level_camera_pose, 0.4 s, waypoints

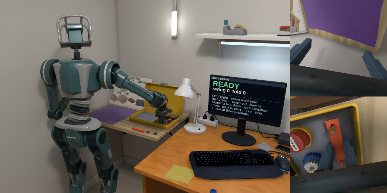R 112 794 1768, 0 100 0, -54 0 -84, 21. L -501 667 2015, 27 82 50, -64 54 -55, 110. Base. Camera 813, -1 31 95, 100 2 0
R528699692500600500446500416021 L375667754527582550436554445110 B500500500

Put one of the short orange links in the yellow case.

R528699692500600500446500416036
